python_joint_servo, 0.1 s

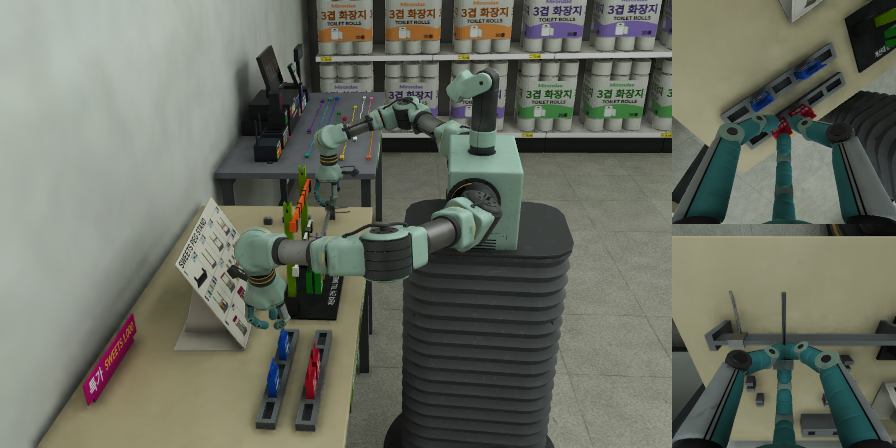R joints 101 62 -116 82 123 -87 -20, 504 -471 119, 0 0 -100, 45 90 0, 7, tips 0 -5 145, 5 3 146, -19 12 146. L joints 117 64 -124 89 -87 88 -96, 489 391 212, 2 -31 -95, 6 -95 31, 16, tips 0 16 147, 14 -8 147, -14 -8 147. Torso joints 345. Base. Camera 118 1583 1052, 16 -89 -44, -99 -16 -3
right.servo_j([1.754, 1.081, -2.031, 1.437, 2.143, -1.522, -0.346])
right.gripper.move(0.007)
right.move_thumb(0.000, -0.005, 0.145)
right.move_index(0.005, 0.003, 0.146)
right.move_middle(-0.019, 0.012, 0.146)
left.servo_j([2.034, 1.115, -2.157, 1.545, -1.513, 1.537, -1.673])
left.gripper.move(0.016)
left.move_thumb(0.000, 0.016, 0.147)
left.move_index(0.014, -0.008, 0.147)
left.move_middle(-0.014, -0.008, 0.147)
torso.move(0.345)
base.move(0.000, 0.000, 0.000)

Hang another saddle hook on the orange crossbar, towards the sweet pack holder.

right.servo_j([1.889, 1.089, -2.068, 1.638, 2.180, -1.604, -0.134])
right.gripper.move(0.011)
right.move_thumb(0.000, 0.013, 0.134)
right.move_index(-0.017, -0.010, 0.126)
right.move_middle(0.006, -0.003, 0.130)
left.servo_j([2.035, 1.115, -2.157, 1.544, -1.513, 1.538, -1.674])
left.gripper.move(0.015)
left.move_index(0.014, -0.008, 0.146)
